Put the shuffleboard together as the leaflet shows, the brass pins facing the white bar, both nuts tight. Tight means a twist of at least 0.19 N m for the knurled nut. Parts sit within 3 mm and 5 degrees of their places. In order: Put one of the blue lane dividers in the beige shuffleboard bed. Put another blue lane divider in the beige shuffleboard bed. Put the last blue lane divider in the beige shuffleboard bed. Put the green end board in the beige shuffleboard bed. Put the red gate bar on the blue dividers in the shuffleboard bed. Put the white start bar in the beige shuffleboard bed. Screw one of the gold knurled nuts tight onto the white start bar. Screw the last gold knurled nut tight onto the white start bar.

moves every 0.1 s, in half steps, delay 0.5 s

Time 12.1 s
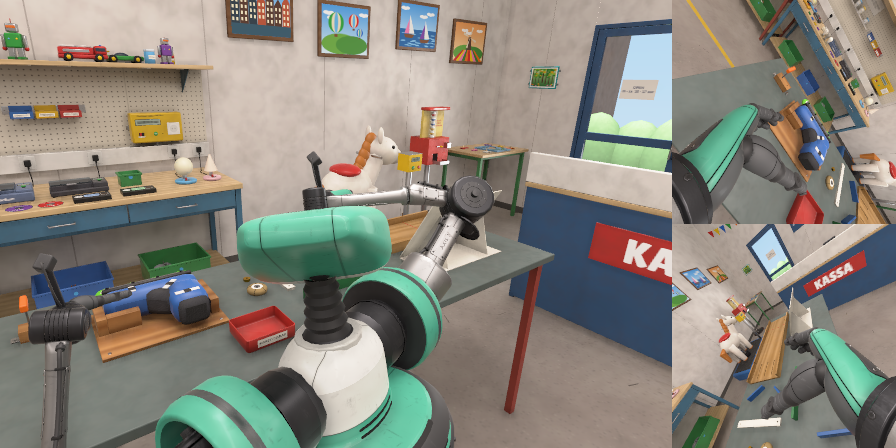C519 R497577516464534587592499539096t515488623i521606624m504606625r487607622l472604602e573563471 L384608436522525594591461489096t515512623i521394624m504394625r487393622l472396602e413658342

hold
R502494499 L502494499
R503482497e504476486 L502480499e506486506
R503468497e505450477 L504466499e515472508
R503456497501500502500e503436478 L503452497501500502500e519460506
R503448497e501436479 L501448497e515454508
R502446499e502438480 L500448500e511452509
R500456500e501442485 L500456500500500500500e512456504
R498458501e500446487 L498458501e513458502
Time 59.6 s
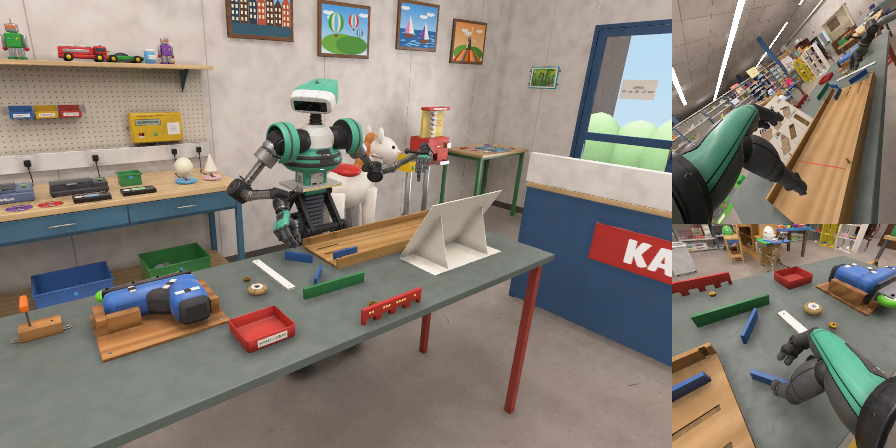C519 R463655636551585484470500405031t515524624i524570625m506570625r490540566l478539560e388628729 L605613771484582445523557579096t515512623i521394624m504394625r487393622l472396602e558628851

R503542503e503506510
R503546501t500502500i500498500m500498500
R500540500t500504500i500496500m500496500
R499526498m500496500
R500512500t500503500i500496500m500496500
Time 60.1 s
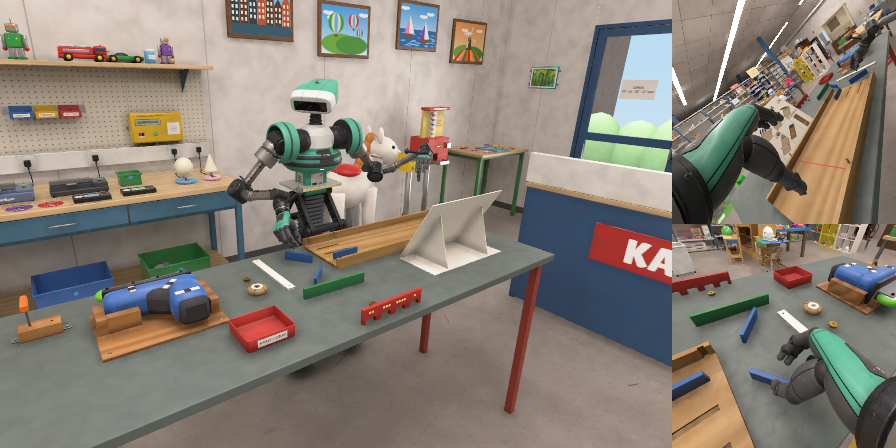C519 R463656636551585484470500405031t515524624i524570625m506570625r490540566l478539560e388628729 L605613771484582445523557579096t515512623i521394624m504394625r487393622l472396602e558628851

Rt500503500i500496500m500496500
Ri500496500m500496500
Rt500503500i500496500m500496500
Rt500503500i500496500m500496500
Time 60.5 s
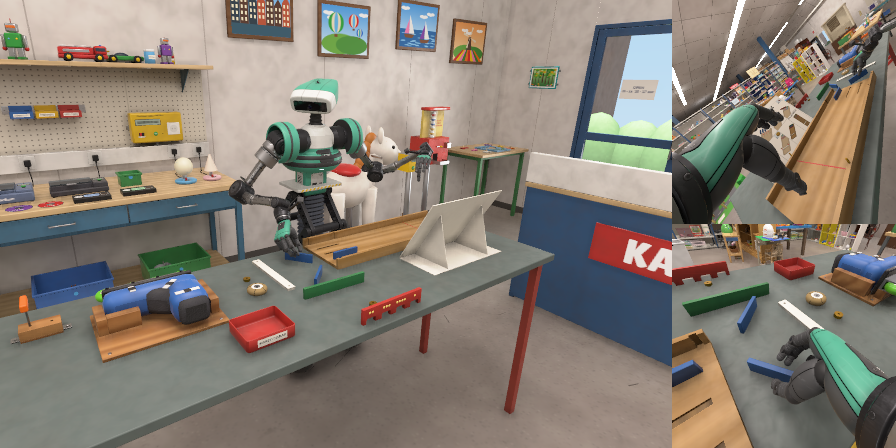C519 R464666636551585484470500405028t515525624i524568625m506568625r490540566l478539560e390630731 L605613771484582445523557579096t515512623i521394624m504394625r487393622l472396602e558628851

R500500500t500503500i500496500m500496500
Rt500503500i500496500m500495500
Rt500503500i500496500m500495500
Rt500503500i500496500m500495500
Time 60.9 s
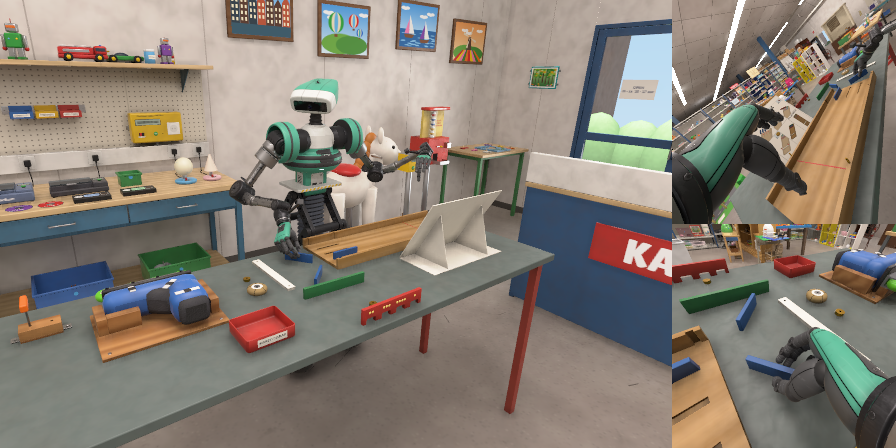C519 R464667636551585484470500405019t515529624i524563625m506563625r490540566l478539560e390630732 L605613771484582445523557579096t515512623i521394624m504394625r487393622l472396602e558628851

Rt500501500i500495500m500495500
Ri500499500m500499500
Rt500506498i499498499m500498498l500500499
Rt501512496i499497498m499497497r500500497l501500497
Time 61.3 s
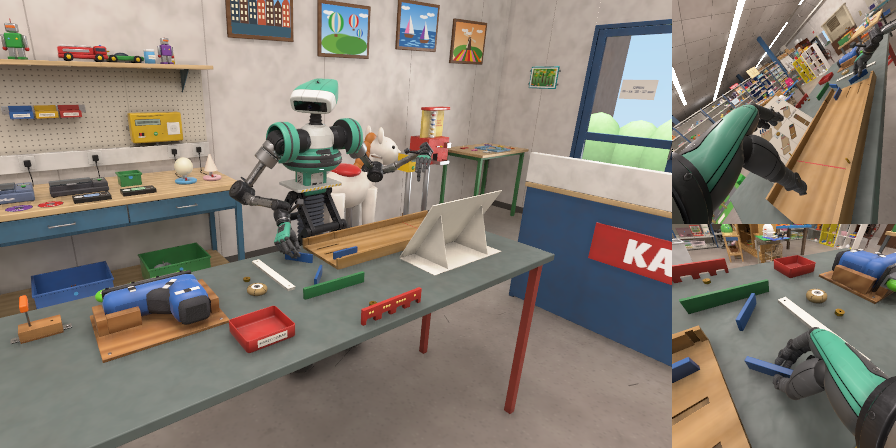C519 R464667636551585484470500405012t515532624i524559625m506559625r490540566l478539560e390630732 L605613771484582445523557579096t515512623i521394624m504394625r487393622l472396602e558628851

Rt501514496i499495498m499494497
Rr500500497
Ri499494498r500500497l501501497
Rt501511497
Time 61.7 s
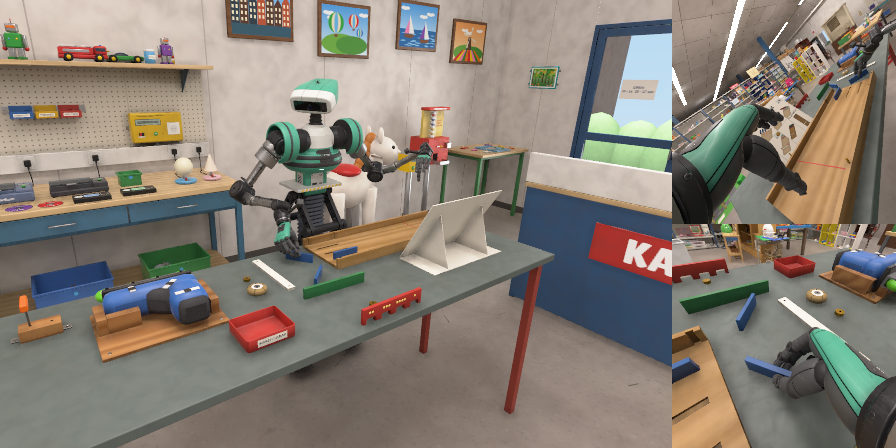C519 R464667636551585484470500405007t515532624i524555626m507555626r490540566l478539560e390630732 L605613771484582445523557579096t515512623i521394624m504394625r487393622l472396602e558628851

Rr500500497
Rr500500497l500500498
hold
Rr500501497l500500498
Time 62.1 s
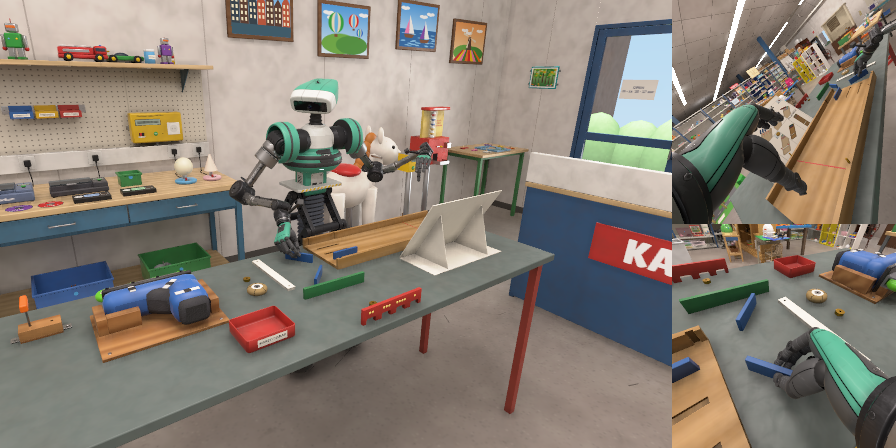C519 R464667636551585484470500405005t515535624i524556625m506555625r490540563l479539557e390630732 L605613771484582445523557579096t515512623i521394624m504394625r487393622l472396602e558628851

R500498500
R500484500
R503468501r499501499l500501499
R513456506500494500500
R525454513499488503500
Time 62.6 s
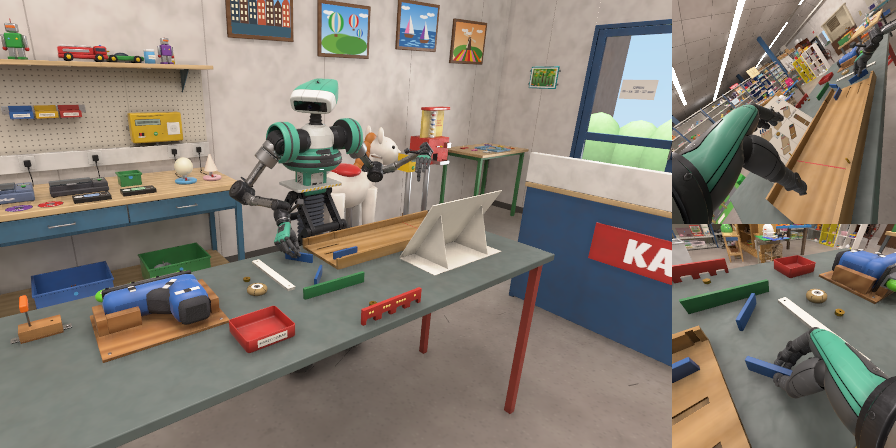C519 R464667636551585484470500405005t515535624i524555625m506555625r490540559l479540553e390630732 L605613771484582445523557579096t515512623i521394624m504394625r487393622l472396602e558628851

R537462517499478504500r500501499l500501499
R547476520500470506500
R549486520500466506500e489472461
R548490518501464504500
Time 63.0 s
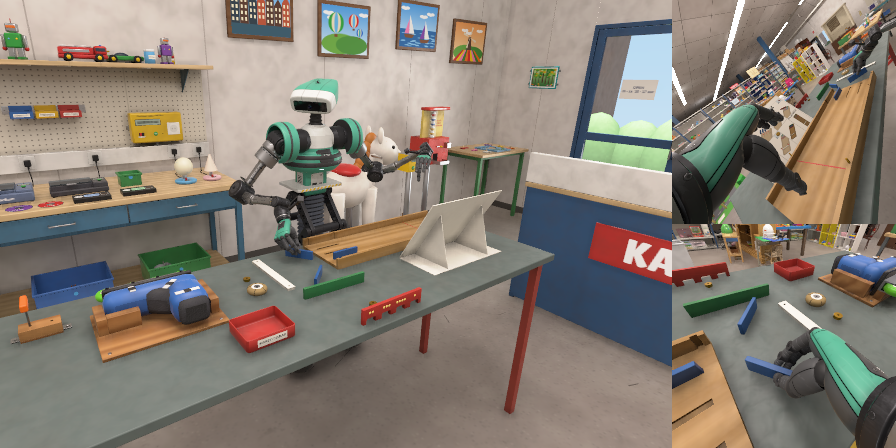C519 R464663637551585485470500405005t515535624i524555625m506555625r490541557l479540552e390630731 L605613771484582445523557579096t515512623i521394624m504394625r487393622l472396602e558628851

R546494519501464502500
R546494519501464502500
R544496519500464500500
R544496519502464499500
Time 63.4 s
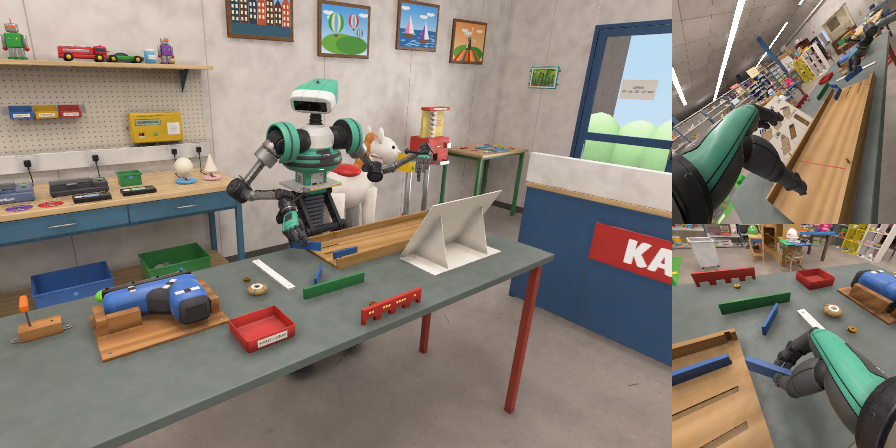C519 R473656641549587493488499401005t515535624i524555625m506555625r490542556l478542551e388626726 L605613771484582445523557579096t515512623i521394624m504394625r487393622l472396602e558628851

R546498519501464497500
R546498519501466496500
R546500519503466495500
R546502519503468495500
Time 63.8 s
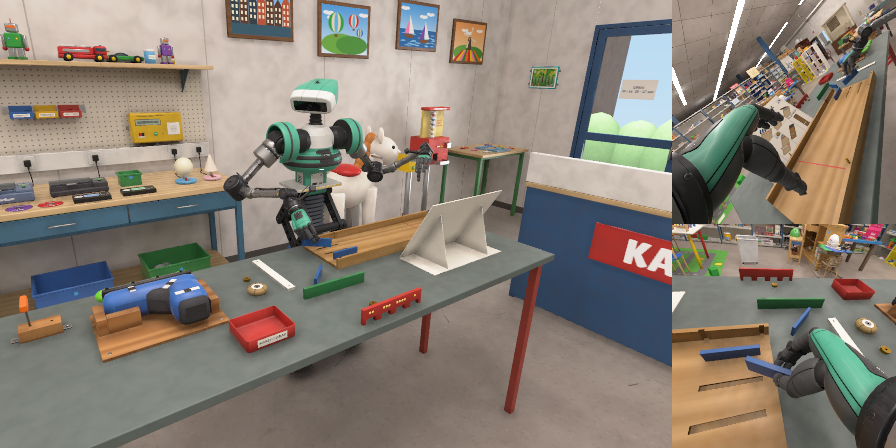C519 R483655645547588507515500401005t515535624i524555625m506555625r490542556l478542551e387621718 L605613771484582445523557579096t515512623i521394624m504394625r487393622l472396602e558628851

R542508518502472493500
R535516516500478494500
R520522508501486496500
R508524504
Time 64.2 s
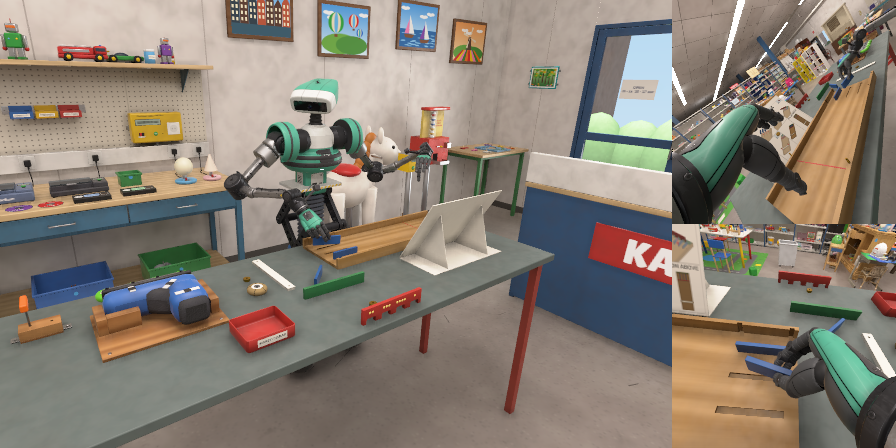C519 R493655650545587520540501409005t515535624i524555625m506555625r490542556l478542551e390618711 L605613771484582445523557579096t515512623i521394624m504394625r487393622l472396602e558628851

R502514499
hold
R500500500
hold
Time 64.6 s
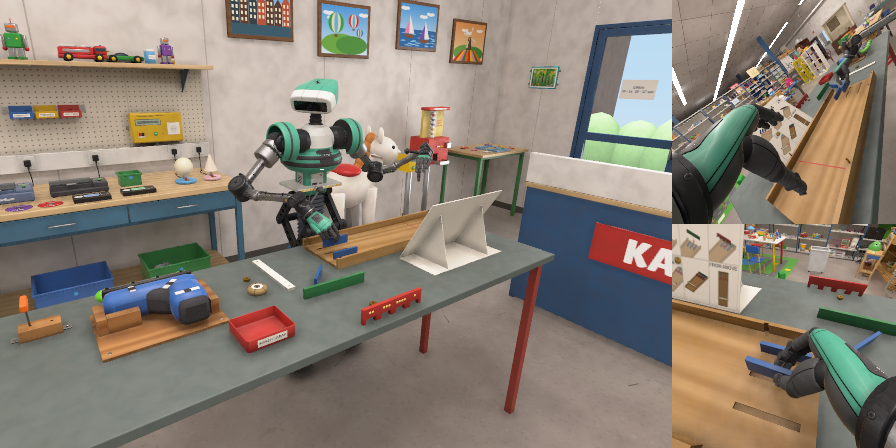C519 R501657654543585530557500418005t515535624i524555625m506555625r490542556l478542551e395619707 L605613771484582445523557579096t515512623i521394624m504394625r487393622l472396602e558628851

R500502500501500502500
R503506497502496508500
R504512494503494516500
R504512494504496513500
R503510497
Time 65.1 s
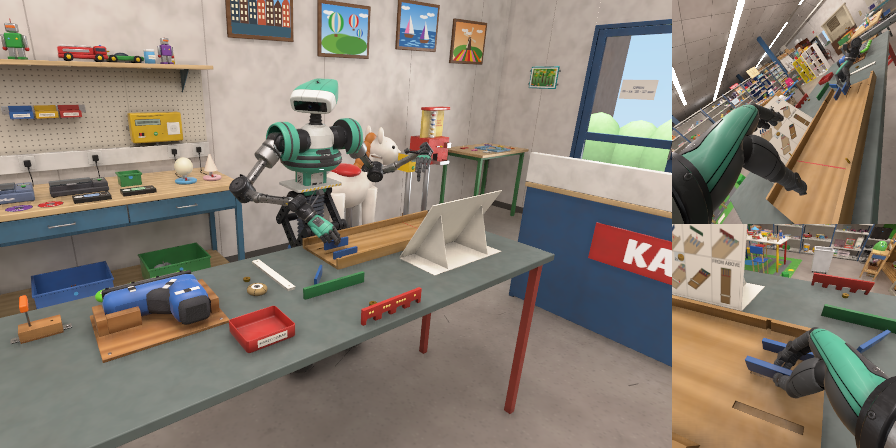C519 R501660654543585531558500419005t515535624i524555625m506555625r490542556l478542551e396620707 L605613771484582445523557579096t515512623i521394624m504394625r487393622l472396602e558628851

R499506498
R500504500
R502504499
R504504499
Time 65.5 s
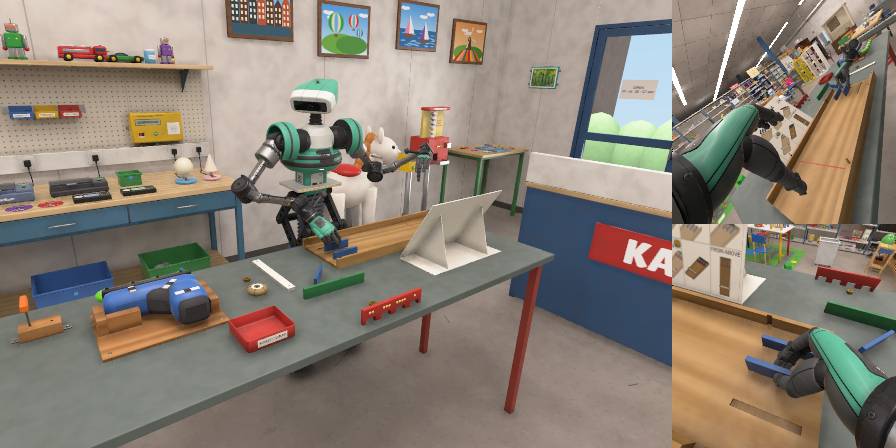C519 R501662654537587533560505420005t515535624i524555625m506555625r490542556l478542551e399620705 L605613771484582445523557579096t515512623i521394624m504394625r487393622l472396602e558628851

R504504501
R503502503497500499500
R499504503499500496500
R497506503498500492500
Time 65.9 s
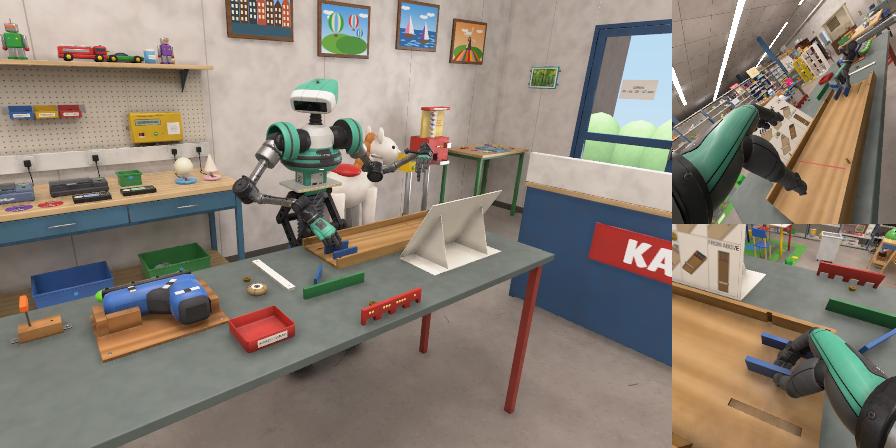C519 R502664653535587535560507421005t515535624i524555625m506555625r490542556l478542551e401621705 L605613771484582445523557579096t515512623i521394624m504394625r487393622l472396602e558628851

R497508503496500489500
R494508502494500489500
R496506501496500493500
hold
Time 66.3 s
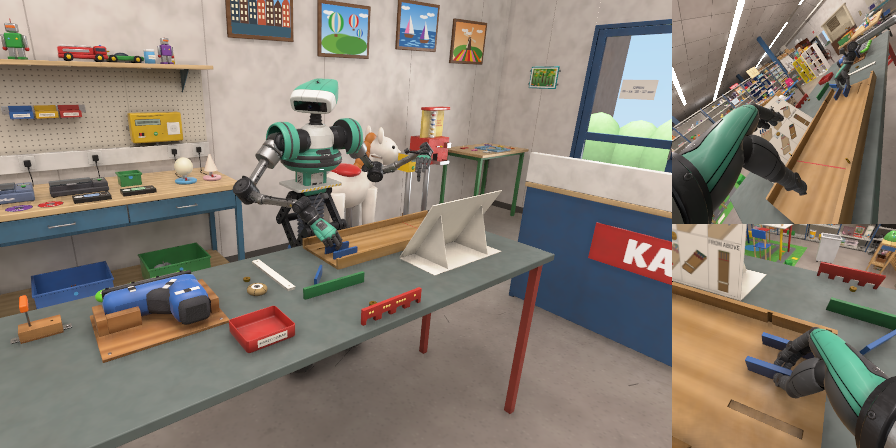C519 R502664653535587534560506421005t515535624i524555625m506555625r490542556l478542551e401621705 L605613771484582445523557579096t515512623i521394624m504394625r487393622l472396602e558628851

hold
hold
R501500502t500506499i499497499m500497499
Rt499500500i500500501m500500501
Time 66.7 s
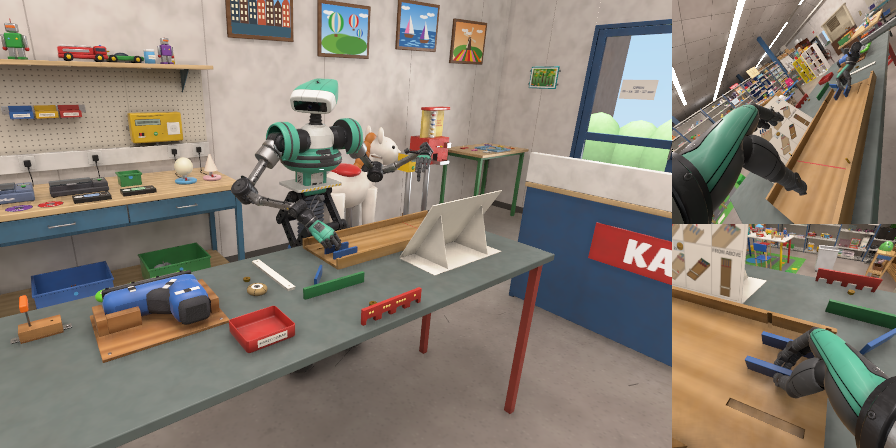C519 R502666654542585531561499421005t515534624i524555625m506555625r490542556l478542551e399622707 L605613771484582445523557579096t515512623i521394624m504394625r487393622l472396602e558628851

R500500500t500499500i500501500m500501500
Rt500498500i500502500m500502500
Rt500498500i500502499m500502499
Rt500497500i500503500m500503500
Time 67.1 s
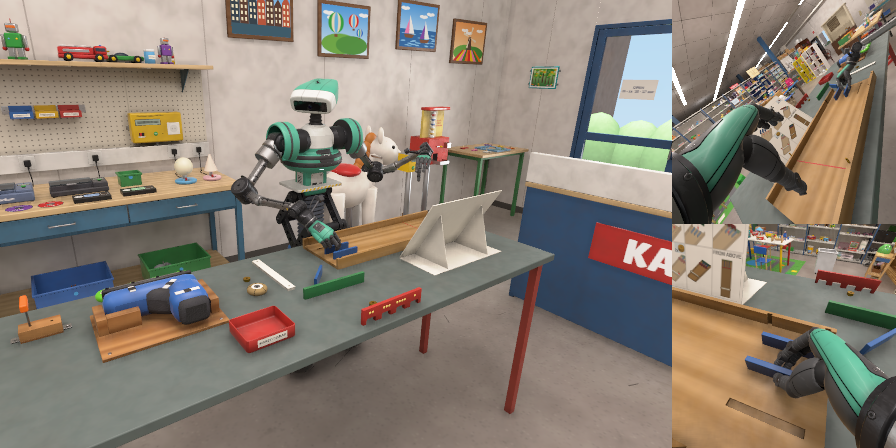C519 R502666654543585531561499421005t515534624i524555625m506555625r490542556l478542551e398622708 L605613771484582445523557579096t515512623i521394624m504394625r487393622l472396602e558628851

Rt500492500i500510500m500511500r500500503l500499503
Rt500491500i500512500m500512500r500499504
Rt500494500r500498508l501498506
hold
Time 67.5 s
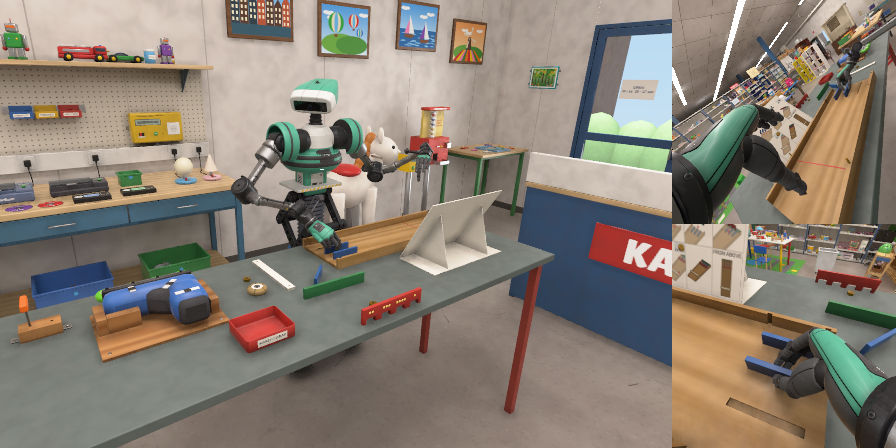C519 R502666654542585531561499421009t515532624i524557626m506557626r490542556l478542551e398622708 L605613771484582445523557579096t515512623i521394624m504394625r487393622l472396602e558628851

Rl500500503
R500496500r500500502l500500502
R498482501r500500502l500500502
R497464499
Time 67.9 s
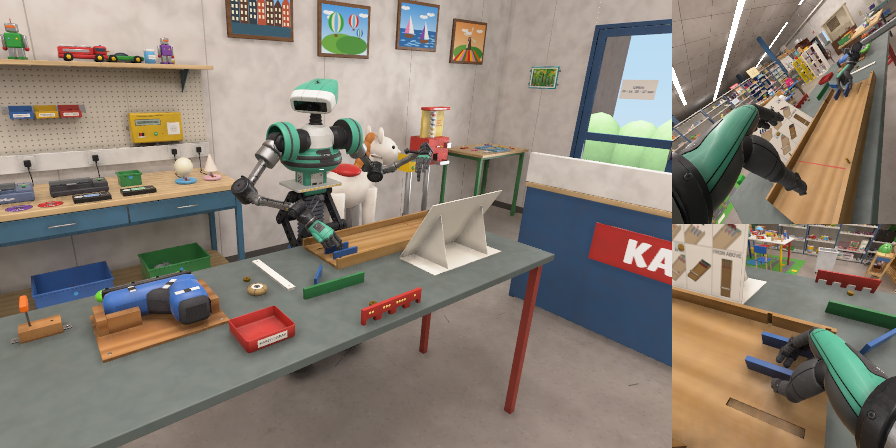C519 R502666654542585531561499421028t515525625i524567625m506567626r490541559l478541554e398622708 L605613771484582445523557579096t515512623i521394624m504394625r487393622l472396602e558628851

R497450490496498501500
R494442477490496503500
R489452461481492506500
R488468451471488507500
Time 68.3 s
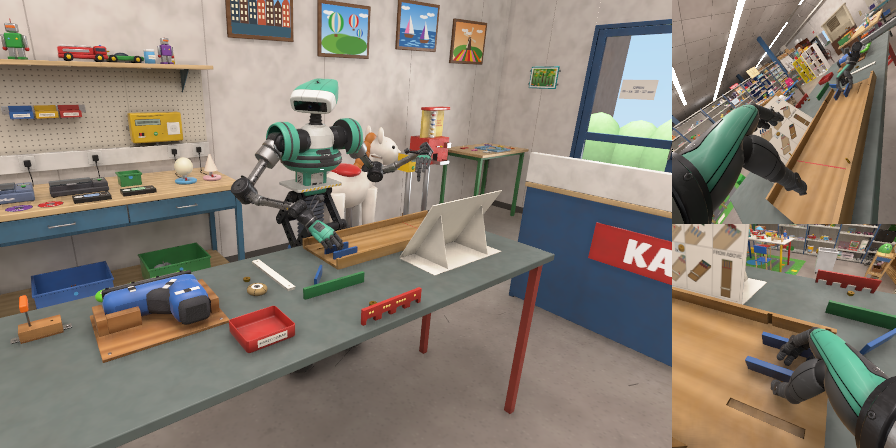C519 R502665654542585531561499421031t515523624i524570625m506570625r490540565l478540558e398622708 L605613771484582445523557579096t515512623i521394624m504394625r487393622l472396602e558628851

R486480446467486509500
R487488447468484511500
R488492449468484512500
R488494451466484513500
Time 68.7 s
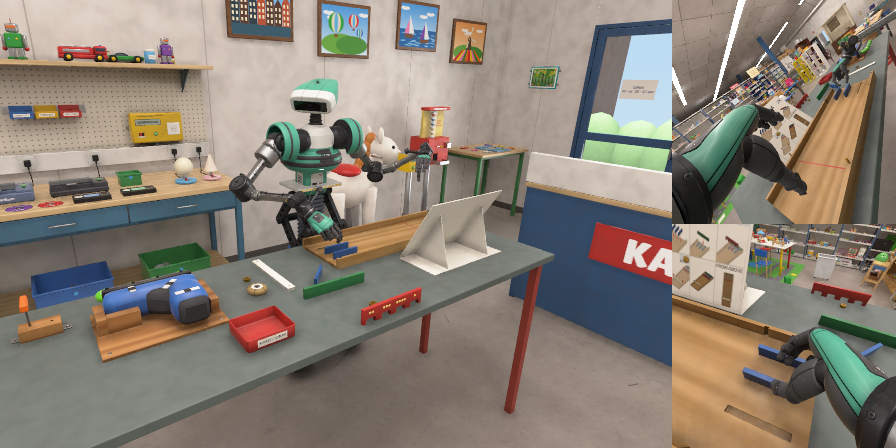C519 R501654650540587527562496422031t515523624i524570625m506570625r490540566l478539559e397618705 L605613771484582445523557579096t515512623i521394624m504394625r487393622l472396602e558628851

R487494454466484513500
R487494454469486514500
R489496455470486516500
R489496455470484516500
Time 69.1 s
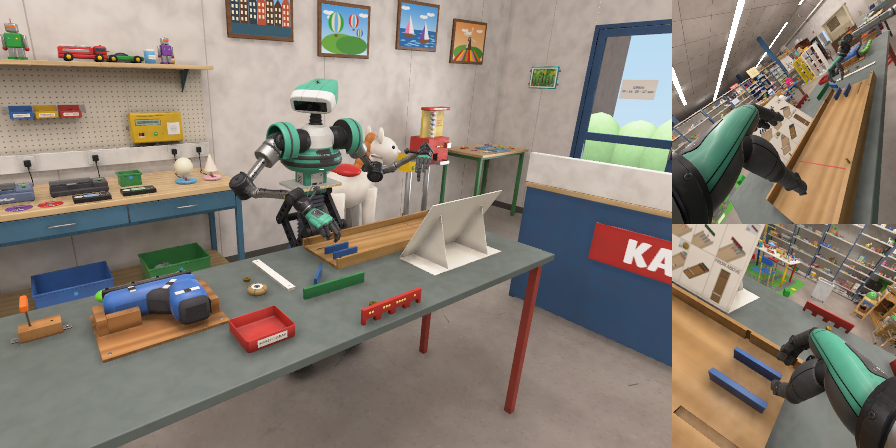C519 R497651638531594510572483433031t515523624i524570625m506570625r490540566l478539559e398615701 L605613771484582445523557579096t515512623i521394624m504394625r487393622l472396602e558628851

R489496455470484518500
R489496455470484518500
R489498455471484520500
R487498454473484519500
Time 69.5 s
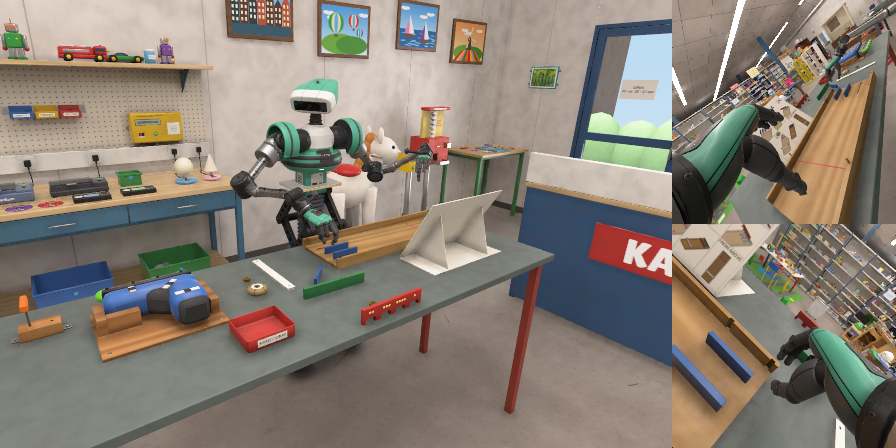C519 R495650628522597493580477445031t515523624i524570625m506570625r490540566l478539559e400613698 L605613771484582445523557579096t515512623i521394624m504394625r487393622l472396602e558628851

R489498453473486519500
R488498451473486521500
R488502449474486523500
R487506447474486523500
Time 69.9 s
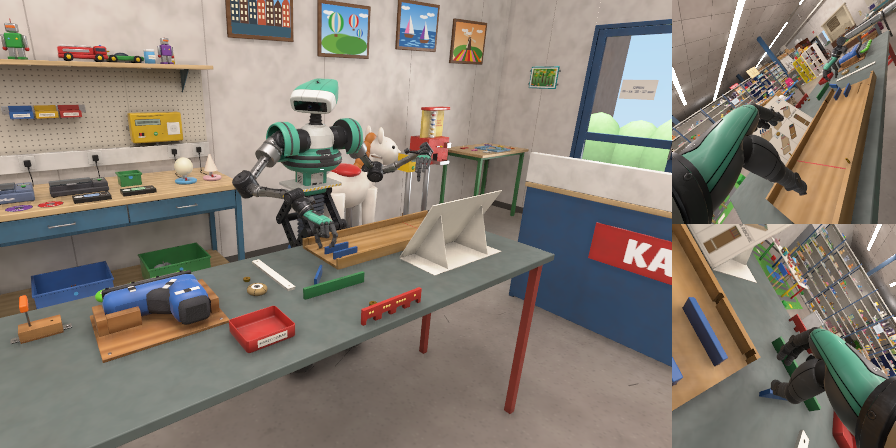C519 R492649617512596473589478461031t515523624i524570625m506570625r490540566l478539559e403611695 L605613771484582445523557579096t515512623i521394624m504394625r487393622l472396602e558628851

R489514453477490520500
R491522465482492516500
R494528481489494510500
R498526494495498504500
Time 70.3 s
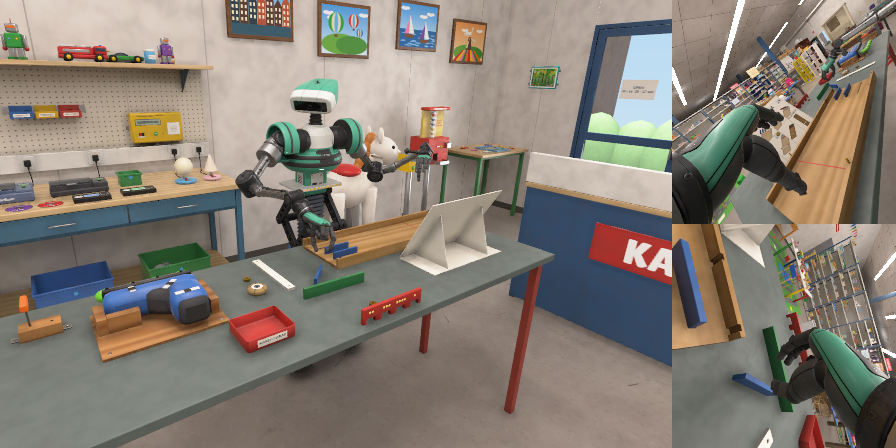C519 R489649606501589455596486476031t515523624i524570625m506570625r490540566l478539559e408610692 L605613771484582445523557579096t515512623i521394624m504394625r487393622l472396602e558628851

R500518500
hold
hold
hold
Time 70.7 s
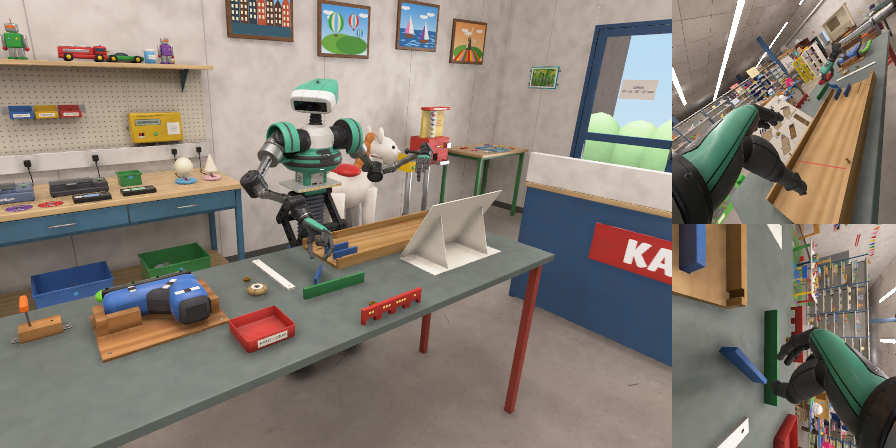C519 R486652595493580440599499486031t515523624i524570625m506570625r490540566l478539559e413609690 L605613771484582445523557579096t515512623i521394624m504394625r487393622l472396602e558628851

R498514501
R498532501
R499546503
R501548502499502503500t500503500i500498500m500497500
R500540500t500506500i500495500m500495500
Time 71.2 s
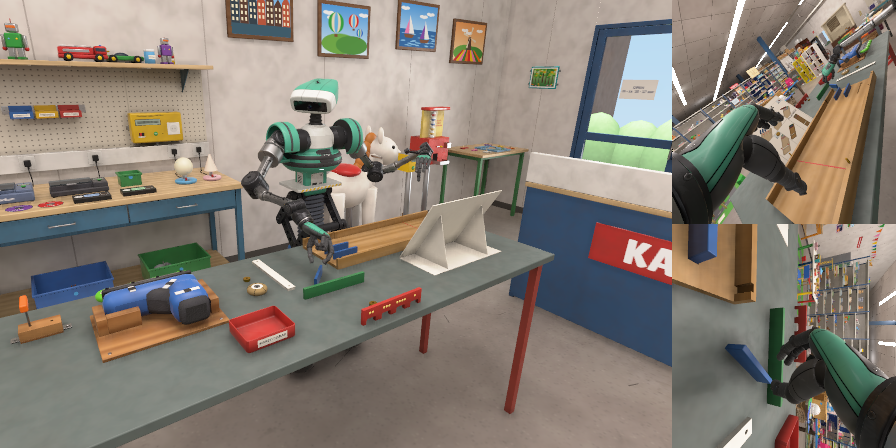C519 R486655595492579439599500487031t515523624i524570625m506570625r490540566l478539559e414610690 L605613771484582445523557579096t515512623i521394624m504394625r487393622l472396602e558628851

R500526500m500495500
R498514501t500505500i500495500m500495500
Rt500505500i500495500m500495500
Ri500495500m500495500
